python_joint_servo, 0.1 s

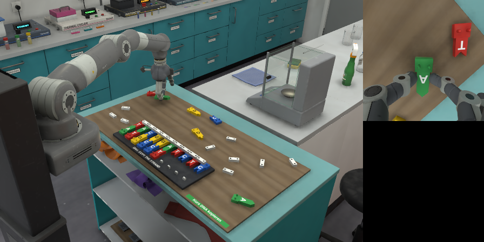R joints -20 82 -9 30 -12 77 -35, 806 236 59, 5 2 -100, 88 46 5, 20, tips 0 -23 176, 30 113 166, 0 20 178, -30 113 166. Torso joints 881. Base. Camera -447 -903 945, 66 53 -53, 63 -78 0
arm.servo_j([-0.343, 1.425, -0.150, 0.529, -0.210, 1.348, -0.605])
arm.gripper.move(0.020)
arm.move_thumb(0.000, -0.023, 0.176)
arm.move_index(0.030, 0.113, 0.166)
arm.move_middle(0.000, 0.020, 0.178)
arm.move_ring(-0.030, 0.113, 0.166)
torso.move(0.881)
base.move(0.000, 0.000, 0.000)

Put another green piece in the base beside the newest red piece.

arm.servo_j([-0.343, 1.298, -0.136, 0.713, -0.199, 1.279, -0.626])
arm.gripper.move(0.005)
arm.move_thumb(0.000, -0.020, 0.175)
arm.move_index(0.030, 0.111, 0.168)
arm.move_middle(0.000, 0.015, 0.176)
arm.move_ring(-0.030, 0.110, 0.167)
